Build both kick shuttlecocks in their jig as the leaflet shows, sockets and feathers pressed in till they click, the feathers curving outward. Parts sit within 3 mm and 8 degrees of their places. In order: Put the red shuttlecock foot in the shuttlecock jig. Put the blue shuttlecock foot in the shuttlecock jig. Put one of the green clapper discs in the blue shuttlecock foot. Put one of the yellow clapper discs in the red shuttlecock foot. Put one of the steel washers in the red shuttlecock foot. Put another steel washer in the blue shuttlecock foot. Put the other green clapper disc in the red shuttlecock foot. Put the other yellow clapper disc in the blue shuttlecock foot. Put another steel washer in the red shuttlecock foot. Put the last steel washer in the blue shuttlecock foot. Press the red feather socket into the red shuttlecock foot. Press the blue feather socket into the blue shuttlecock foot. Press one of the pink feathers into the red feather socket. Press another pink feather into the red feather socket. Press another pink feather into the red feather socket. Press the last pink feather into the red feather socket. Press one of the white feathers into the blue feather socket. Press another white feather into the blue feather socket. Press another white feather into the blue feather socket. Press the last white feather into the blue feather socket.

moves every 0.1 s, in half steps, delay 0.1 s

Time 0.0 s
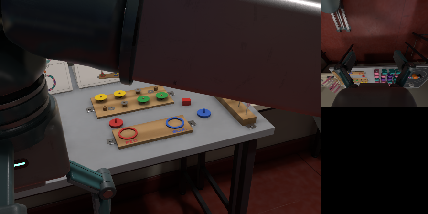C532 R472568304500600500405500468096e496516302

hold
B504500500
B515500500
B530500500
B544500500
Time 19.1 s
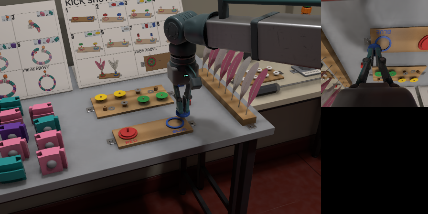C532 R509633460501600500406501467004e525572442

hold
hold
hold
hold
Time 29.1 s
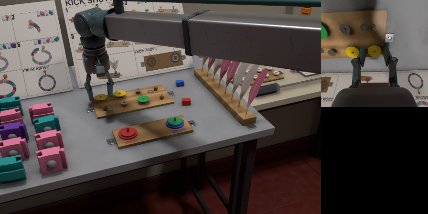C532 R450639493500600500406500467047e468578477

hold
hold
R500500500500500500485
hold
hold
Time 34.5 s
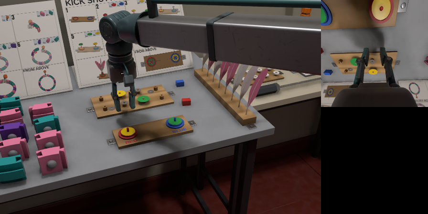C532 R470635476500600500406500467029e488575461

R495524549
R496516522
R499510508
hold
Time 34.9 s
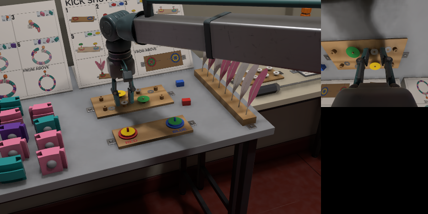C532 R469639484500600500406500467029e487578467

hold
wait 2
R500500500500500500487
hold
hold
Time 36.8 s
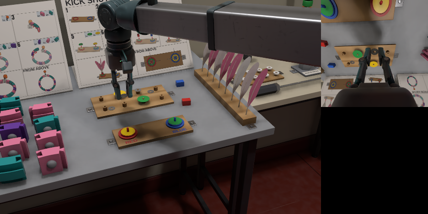C532 R471627468500600500406500467020e491568449

R517538380
R513534409
R508524443
R504514472
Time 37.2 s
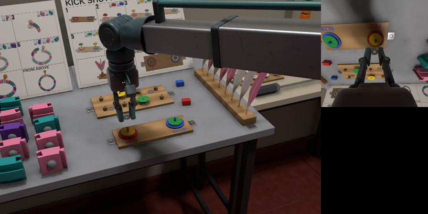C532 R474633450500600501406500467020e494573434

hold
hold
hold
hold
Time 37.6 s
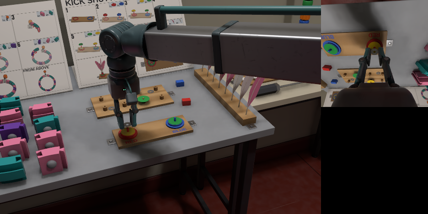C532 R474634447500600500406500467020e494573433

R500504500
R500508500
R500514500
R500520500
R500522500
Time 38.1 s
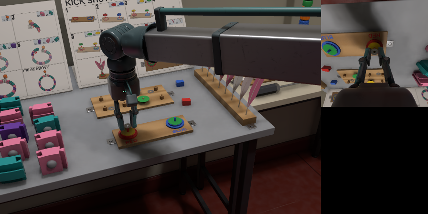C532 R474635447500600500406500467020e494574433

R500520500
hold
R500506500
hold
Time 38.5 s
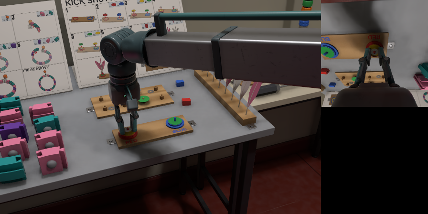C532 R474638447500600500406500467020e494577433

hold
hold
R500500500500500500510
R500500500500500500508
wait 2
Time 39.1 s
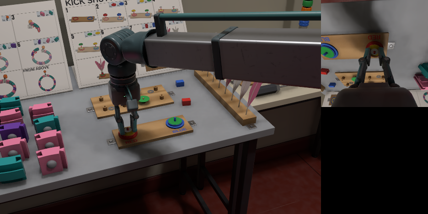C532 R474638447500600500406500467023e494577433

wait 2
R500496500
R500490500
R502482505500500500503
R504474517500500500503
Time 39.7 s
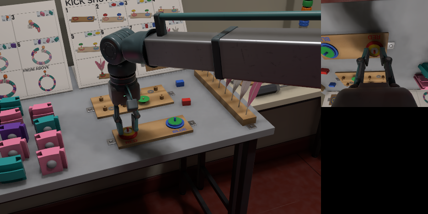C532 R474638447500600500406500467028e494576433

R511474545500500500503
R519482580
R527492612
R532498633
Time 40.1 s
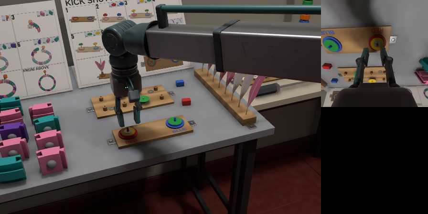C532 R476634455500600500406500467031e496573442

R534502643
R535502647
R528504649
R511506647
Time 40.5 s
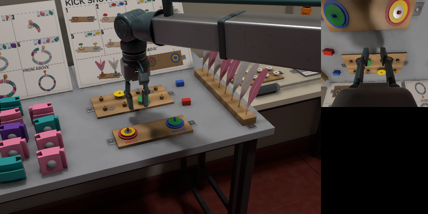C532 R481634474500600500406500467031e499574457

R493512634
R476518615
R472522586
R478524554
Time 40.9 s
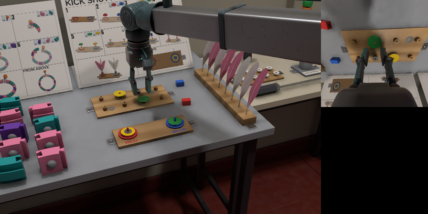C532 R480636498500600500406500467031e496576482

R486518527
R494512511
hold
hold
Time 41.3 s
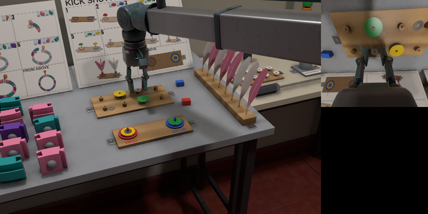C532 R478639503500600500406500467031e494578485

hold
hold
R500500500500500500486
hold
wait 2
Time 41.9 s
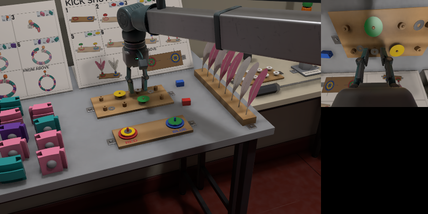C532 R478639503500600500406500467027e494578485

hold
hold
R500492500
R500480500500500500496
R502460494
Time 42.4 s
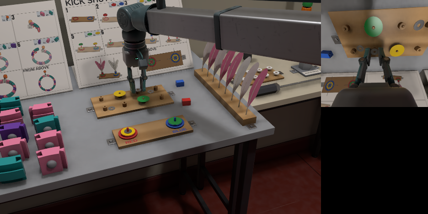C532 R478639503500600500406500467020e494578485

R507442488
R521436465
R541444434
R562462403
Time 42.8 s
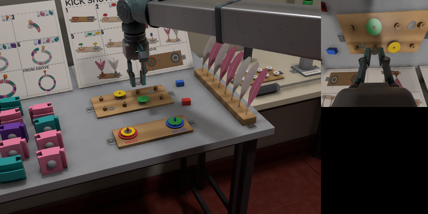C532 R479631502500600500406500467020e496571483

R574476382
R582492372
R584510367
R583524369
